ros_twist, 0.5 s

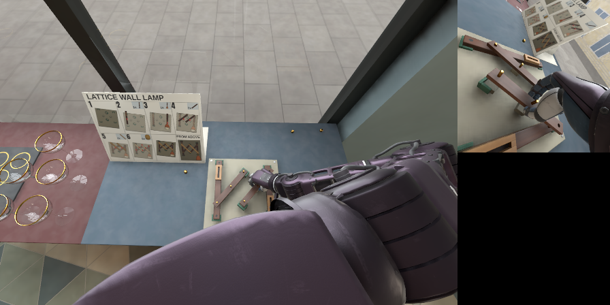R 257 -204 62, 1 0 -100, 89 45 0, 19, tips 13 24 104, 20 56 105, 5 56 105, -8 35 51, -18 34 46. Base. Head -22 63. Camera 108 -27 749, 42 -17 -89, -38 -92 0

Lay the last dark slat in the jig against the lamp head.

twist: {linear: {x: 0.000, y: 0.001, z: -0.009}, angular: {x: 0.00, y: -0.02, z: 0.00}}
gripper: {position: 0.004}
thumb: {thumb_x: 0.000, thumb_y: 0.000, thumb_z: 0.000}
index: {index_x: 0.000, index_y: 0.000, index_z: 0.000}
middle: {middle_x: 0.000, middle_y: 0.000, middle_z: 0.000}
ring: {ring_x: 0.000, ring_y: 0.000, ring_z: 0.000}
little: {little_x: 0.000, little_y: 0.000, little_z: 0.000}
cmd_vel: {linear: {x: 0.000, y: 0.000}, angular: {z: 0.000}}
head: {pan: 0.00, tilt: 0.00}
